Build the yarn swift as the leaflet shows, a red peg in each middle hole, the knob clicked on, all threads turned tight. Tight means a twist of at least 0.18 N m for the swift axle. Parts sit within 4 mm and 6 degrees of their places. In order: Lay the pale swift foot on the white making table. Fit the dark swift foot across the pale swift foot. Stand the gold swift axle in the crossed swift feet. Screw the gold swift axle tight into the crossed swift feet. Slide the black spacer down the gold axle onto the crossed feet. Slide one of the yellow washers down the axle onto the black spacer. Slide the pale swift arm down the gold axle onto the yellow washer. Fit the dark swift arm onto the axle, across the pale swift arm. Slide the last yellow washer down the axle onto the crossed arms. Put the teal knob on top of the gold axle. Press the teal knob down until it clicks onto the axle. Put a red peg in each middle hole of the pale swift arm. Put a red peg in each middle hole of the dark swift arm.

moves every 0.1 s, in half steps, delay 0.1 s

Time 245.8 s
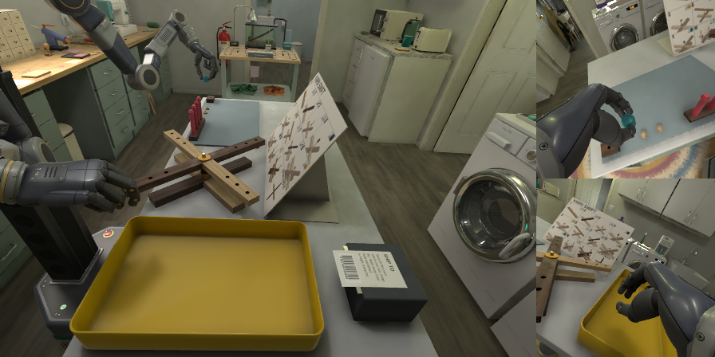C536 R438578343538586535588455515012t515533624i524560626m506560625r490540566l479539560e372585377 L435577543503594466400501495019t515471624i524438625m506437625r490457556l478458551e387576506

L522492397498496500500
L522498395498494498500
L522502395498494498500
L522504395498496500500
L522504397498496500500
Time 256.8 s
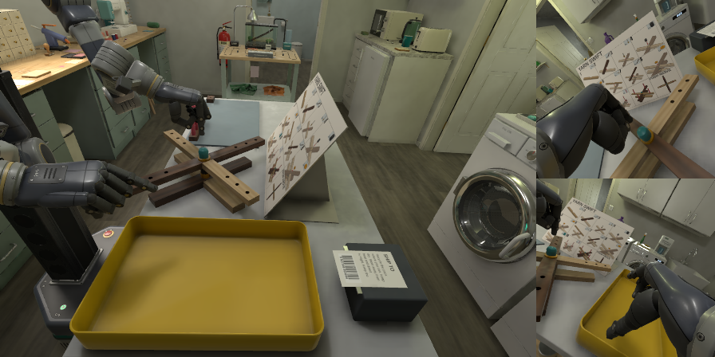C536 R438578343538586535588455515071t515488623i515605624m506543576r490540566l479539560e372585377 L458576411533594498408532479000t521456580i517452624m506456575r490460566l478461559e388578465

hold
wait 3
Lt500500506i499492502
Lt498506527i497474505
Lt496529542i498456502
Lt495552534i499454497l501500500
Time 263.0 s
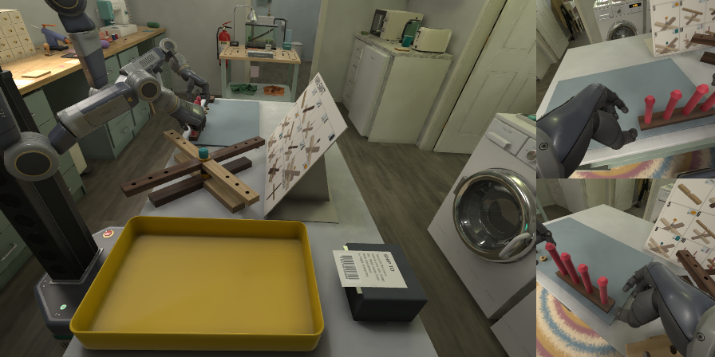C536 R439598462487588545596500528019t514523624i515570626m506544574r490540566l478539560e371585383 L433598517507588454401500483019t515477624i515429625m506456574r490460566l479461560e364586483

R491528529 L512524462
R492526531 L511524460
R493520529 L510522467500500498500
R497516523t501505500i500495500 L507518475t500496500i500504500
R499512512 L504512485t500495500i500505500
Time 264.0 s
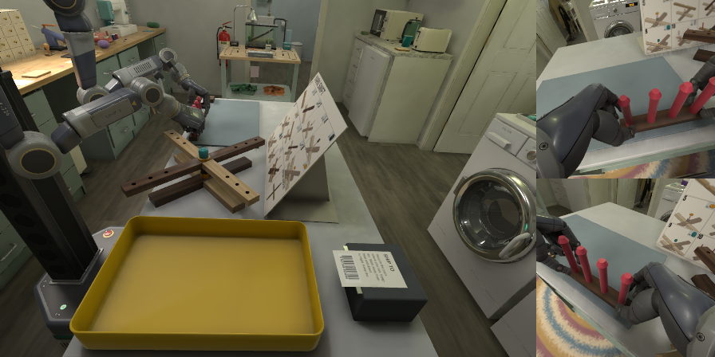C536 R436605471486588546596500529006t515531624i515561626m506544574r490540566l478539560e372585384 L435605507508588454401500483008t515470624i515437626m506456574r490460566l479461560e356586479

Rt499504500i500498500 Lt500496500i500505500
R504502500t500503499i501495498 L502502500t500498500i500504500
R502494500t500507498i501490497m500500498r500501498l501500498 L502492500t501496498i501505498l500500499
R502484500t501511496i502486495m500500497r500500497 L502484500t501491497i502509496m500500497r500500497l500500497
R504476500t501513496m500500497r500500497l501500497 L504478500t501487496i502512495l501500497
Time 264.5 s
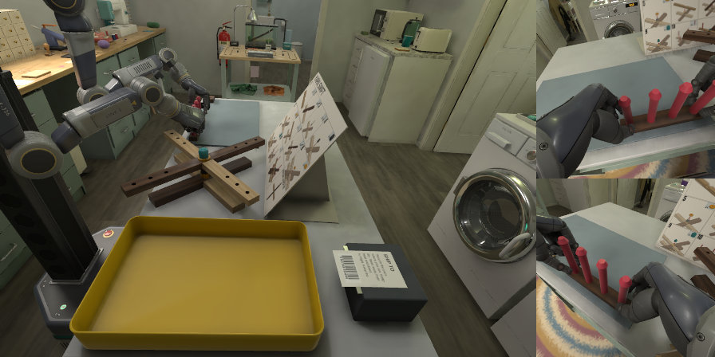C536 R436603471486588546596500529004t515532624i516558626m506544573r490540565l479539559e372585384 L435603507508588454401500483004t515468624i516441626m506456574r490460566l478461559e356586479

R504472500t502514496i502486495m500500497r500500497 L504474500m500500497r500500497
R504470498m500500497r500500497l501500497 L502468498m500500497r500500497l501499497
R504470498m500500497r500500497 L502470500t502488496m500500497
R504482500m500500497r500500497l500500498 L502482500m500500497r500500497l500500498
Rm500500497r500500497l500500498 Lm500500497r500500497l500500498
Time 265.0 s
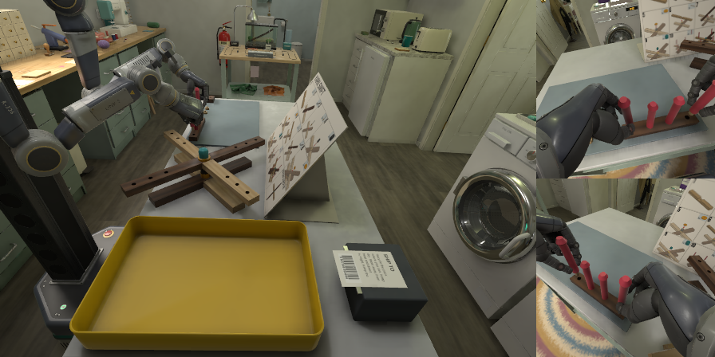C536 R436595471487588546596500529003t515532624i516558626m507544568r490540560l480539555e375584386 L435595507508588454401500483003t515467624i516442625m506456569r490460561l479460555e360586481

L504502500
R502504500m500500497r500501498l500501498 Lm500500497r500499498l500499498
hold
Lm500500497r500499498
R504496498t503514496m500501498r499501499l500501499 L504494500
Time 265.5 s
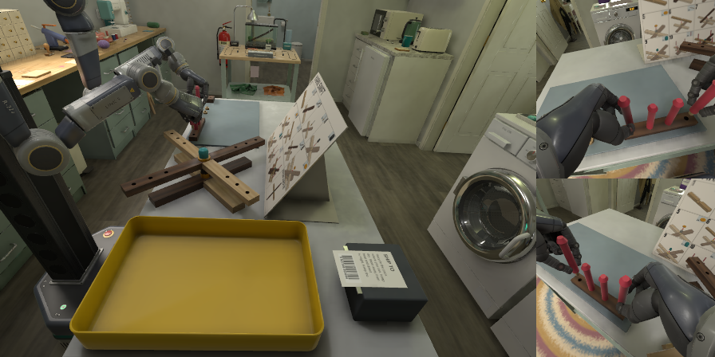C536 R436595471486588546596500529003t515532624i516558626m507544564r491541557l479540552e375584386 L435595507508588454401500483003t515467624i516442625m507456565r490459557l478459552e360586481

R505482493 L504480500m500499498r499499499l500499499
R517472476500502500500 L502458498
R531470452498506500500r500502499l500501500 L503436492
R542474429498508502500 L503424475r500498499
R550480413500508502500 L503422453500504502500
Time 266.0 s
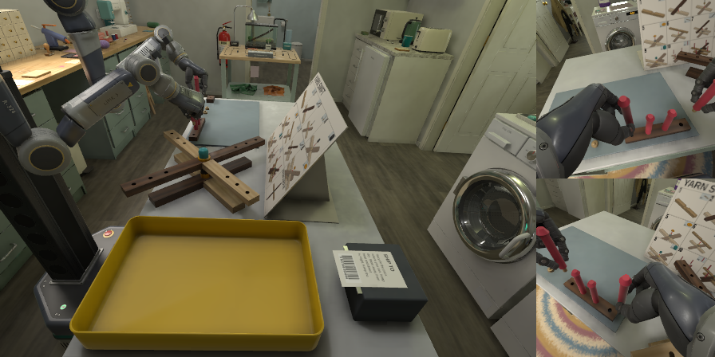C536 R441587462488588546597500525004t516532624i516558626m507545563r490543556l478542551e376584386 L435581504508588454401500483003t515467624i516442625m507455563r490458556l478458551e366586484

R553486407500508502500 L504432431500506502500
R553490407500510502500 L504452411500506502500
R553492407500510502500 L502472401500506500500
R553494407498510500500 L502488397500506500500
R553496407498510500500 L502496395500506500500
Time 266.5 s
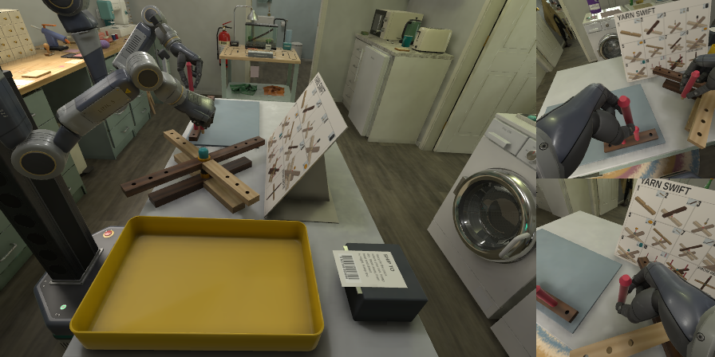C536 R455583437491588547599501516004t516532624i516558626m507545563r490543556l478542551e378584383 L434569481505589455401500488003t515467624i516442625m507455563r490457556l478458551e367586483

R553496407500510502500 L502502395498506502500
R555494407500510502500 L502504395498506502500
R555494407498510502500 L504508397500506500500
R555494407498510502500 L502516397500506500500
R555494407500510500500 L502526399500506500500
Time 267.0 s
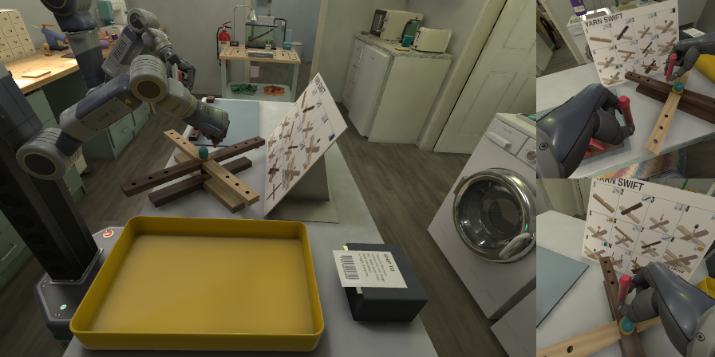C536 R469581411494588547600503507004t516532624i516558626m507545563r490543556l478542551e386581381 L434570452501589455400499494003t515467624i516442625m507455563r490457556l478458551e363586482

R553496407500510500500 L502542415500506500500
R553498407498510500500 L501560437
R552502411498510502500 L502562464
R549510420500510502500 L502552486
R539518439500508500500 L504534498
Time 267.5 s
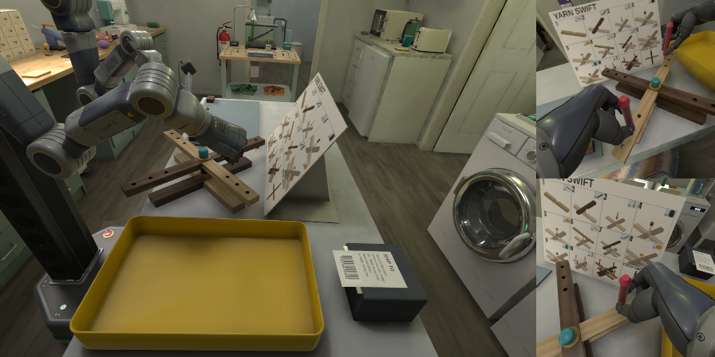C536 R482580387497588548600504498004t516532624i516558626m507545563r490543556l478542551e397577376 L433583438500589455400499497003t515467624i516442625m507455563r490457556l478458551e353586483

R524528465 L502516500500502500500
R512526484 L502506502
R505516495500502500500
hold
hold
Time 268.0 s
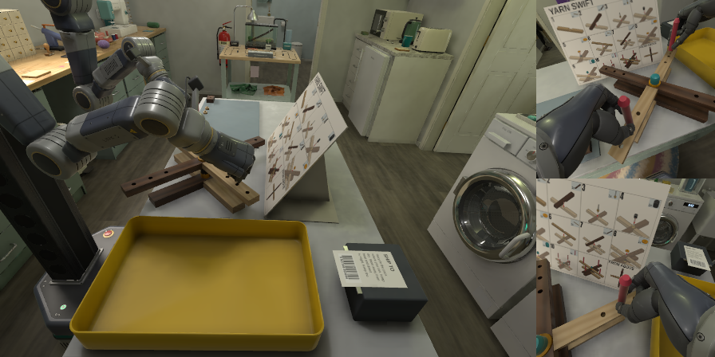C536 R485585382499588548600504496004t516532624i516558626m507545563r490543556l478542551e397576375 L433585438500589455400499498003t515467624i516442625m507455563r490457556l478458551e352586483

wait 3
R506502501
hold
R504504502
hold
hold
R504512502502500498500 L502512502498500498500
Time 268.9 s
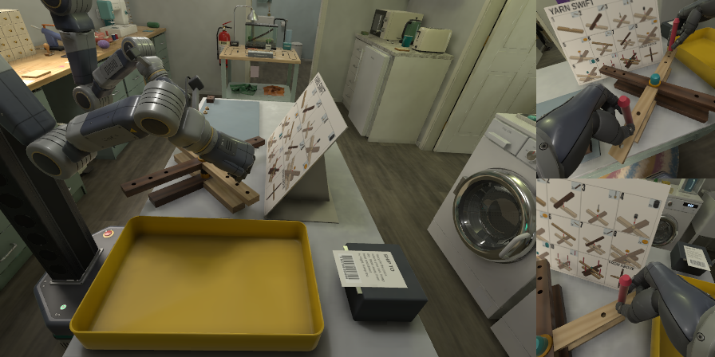C536 R485585382499588548600504496004t516532624i516558626m507545563r490543556l478542551e397576375 L433585438500589455400499498003t515467624i516442625m507455563r490457556l478458551e352586483

R502522502 L502522504
R502524502502500498500 L502522504
R504520500 L504518502
R504512500
L504508500
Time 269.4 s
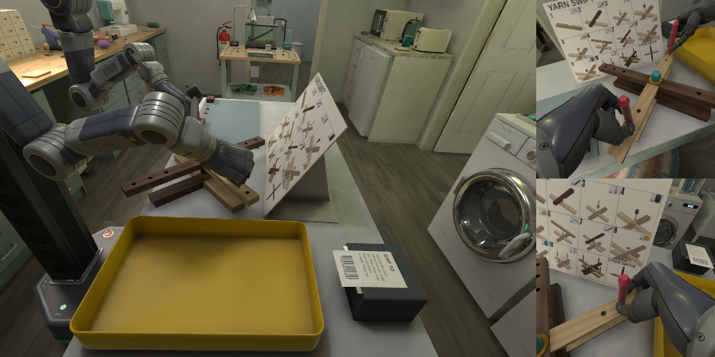C536 R485588382500587549600502496004t516532624i516558626m507545563r490543556l478542551e395578375 L433588438501589454400500498003t515467624i516442625m507455563r490457556l478458551e348586484

hold
hold
hold
hold
R504510500502500500500i502487496 L504510502498500498500
R504514500504500500500 L504514502
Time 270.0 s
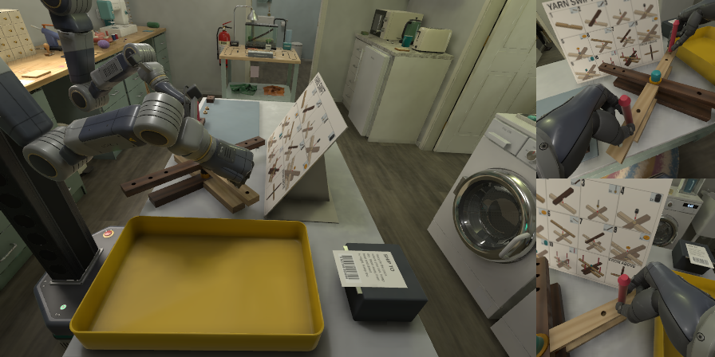C536 R485588382500587549600502496004t516532624i516558626m507545563r490543556l478542551e395578375 L434588438501589454400500498003t515467624i516442625m507455563r490457556l478458551e347585484

R504516498 L502516502498498500500
R504518498502500500500 L504518502498500500500
R504518500 L504518502498500500500
R504518500 L504516500
L502512500
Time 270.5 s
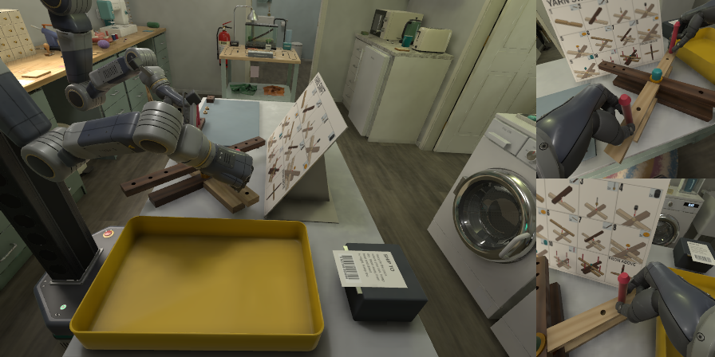C536 R485591382501586551600501496004t516533624i516558626m507545563r490543556l478542551e394578375 L434591438502588452400500497003t515467624i516442625m507455563r490457556l478458551e345585484

hold
L504510500
hold
Rt501510497i502490497 Lt500491498i501508498
R504508500t500503499i500497499 L504508500t500497499i500503499
R504506500t500499500i500501500 L504506500t500501500i500499500
Rt500498500i500502500 L504504500t500502500i500498500
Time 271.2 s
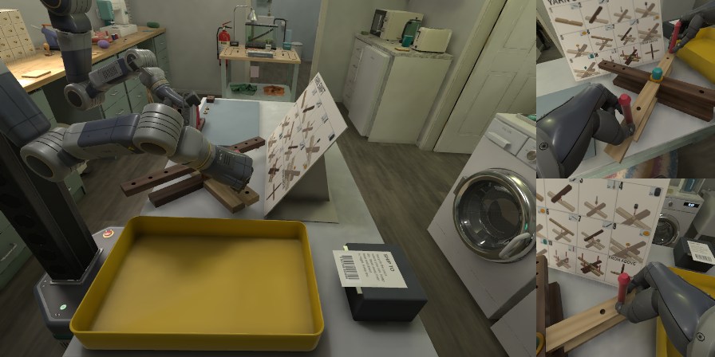C536 R485591382501586551600501496005t516532624i516559626m507545563r490543556l478542551e394579375 L434592438502588452400500497005t516468624i516441625m507455563r490457556l478458551e345585484

Rt500497500i500503500 Lt500503500i500497500
Rt500496500i499504500 Lt500504500i499496500
R504500498t499489500i499513499m500499505r500498504l501498502 L502502502t500509500i499489500m500501505r500502504l500502504
R503494488t499492500m500499504r500499504l500499502 L503496512t500507500m500501504l500501503
R503488475i500508500m500499507r500498507l500498505 L503488526i500493500m500501507r500502507l501502505
